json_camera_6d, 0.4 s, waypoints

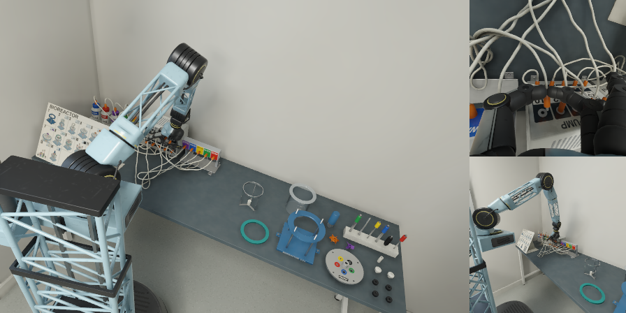R -378 -62 1735, -39 58 72, -88 -47 -9, 0, tips 0 -13 158, 30 112 167, 0 8 160, -30 113 167. Base. Camera 2015, 17 -76 -62
{"arm": {"position": [-0.378, -0.062, 1.735], "rotation": [-0.290, 0.661, -0.692, -0.876, -0.475, -0.087], "gripper": 0.000, "thumb": [0.000, -0.013, 0.158], "index": [0.030, 0.112, 0.167], "middle": [0.000, 0.008, 0.160], "ring": [-0.030, 0.113, 0.167]}, "base": [0.000, 0.000, 0.000]}

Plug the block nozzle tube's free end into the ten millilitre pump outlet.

{"arm": {"position": [-0.377, -0.061, 1.740], "rotation": [-0.295, 0.663, -0.688, -0.875, -0.477, -0.085], "gripper": 0.000, "thumb": [0.000, -0.002, 0.152], "index": [0.030, 0.110, 0.168], "middle": [0.000, -0.009, 0.150], "ring": [-0.030, 0.117, 0.163]}, "base": [0.000, 0.000, 0.000]}
